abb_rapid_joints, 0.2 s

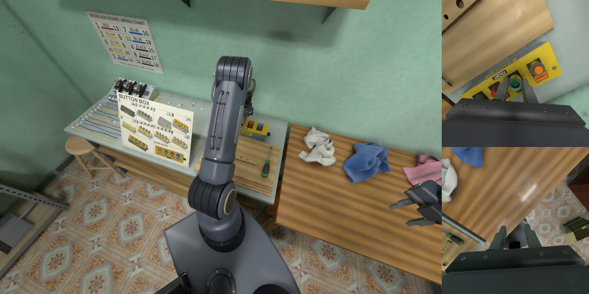R joints -6 37 18 79 -30 75 35, 523 -117 1036, 0 0 -100, -8 -100 0, 39. L joints 32 40 -16 74 -6 52 142, 435 562 870, 0 0 -100, -5 100 0, 28. Torso joints 530. Base. Head 60 55. Camera 9 63 1532, 29 49 -82, 86 -50 0
T_ROB_R: MoveAbsJ [-5.7,37.1,17.6,79.1,-30.2,74.9,35.5], vmax, fine, tool0;
T_ROB_R: g_MoveTo 39.1;
T_ROB_L: MoveAbsJ [32.3,40.1,-15.7,74.5,-5.7,52.5,142.3], vmax, fine, tool0;
T_ROB_L: g_MoveTo 28.4;
Set_torso [529.7];
Set_base [0.0,0.0,0.0];
Set_head [59.7,55.2];

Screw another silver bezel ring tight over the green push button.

T_ROB_L: MoveAbsJ [32.1,40.0,-15.8,74.8,-5.8,52.2,142.5], vmax, fine, tool0;
T_ROB_L: g_MoveTo 0.0;
Set_base [-0.1,0.0,0.0];
